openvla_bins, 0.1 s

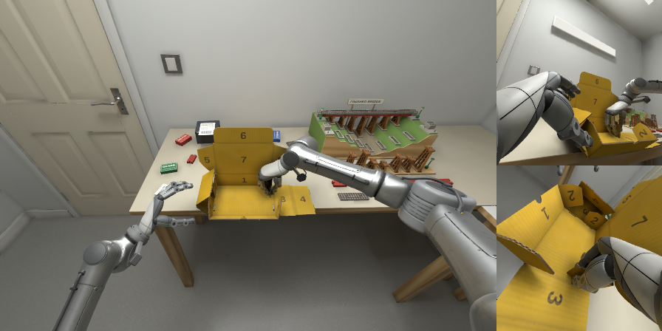R 85 101 815, 7 72 69, -99 -5 16, 0, tips 17 41 134, 24 55 134, 6 56 133, -12 54 131. L -184 120 651, 85 -7 52, 11 99 -3, 94, tips 10 4 134, 25 -106 136, 6 -106 135, -11 -106 131. Base. Camera 1481, 0 -75 -66

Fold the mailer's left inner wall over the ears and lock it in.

128 128 128 128 128 128 0 128 128 128 128 128 128 128 128 128 128 128 128 127 132 132 127 130 116 230 128 128 128 128 128 128 128 128 128 128 128 128 128 128 128
